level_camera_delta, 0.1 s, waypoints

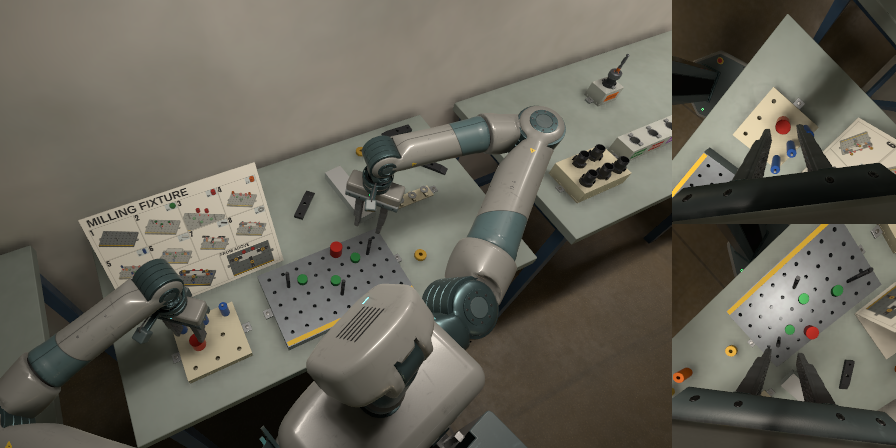R 121 975 644, -1 100 0, -93 -1 38, 46. L -299 1028 367, 0 100 -1, -97 0 24, 47. Base. Camera 1136, 3 83 55, 100 -4 0

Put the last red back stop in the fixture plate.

R612494511499525499500 L505516502501500500500 B500501500
